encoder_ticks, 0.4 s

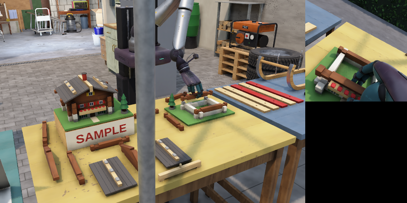R joints -50 49 -34 132 -23 -37 64, 434 144 80, 0 22 -97, 100 -2 -1, 26, tips 15 26 124, 24 67 125, 7 67 125, -10 42 56, -22 41 51. Torso joints 792. Base. Camera 1541 -727 616, -81 44 -38, 48 88 0
1475,2608,1657,3546,1788,1632,2773,26,15,26,124,24,67,125,7,67,125,-10,42,56,-22,41,51,792,0,0,2048

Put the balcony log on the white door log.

1479,2625,1662,3544,1795,1611,2768,11,17,48,117,23,57,122,5,55,121,-11,42,56,-21,41,51,792,0,0,2048
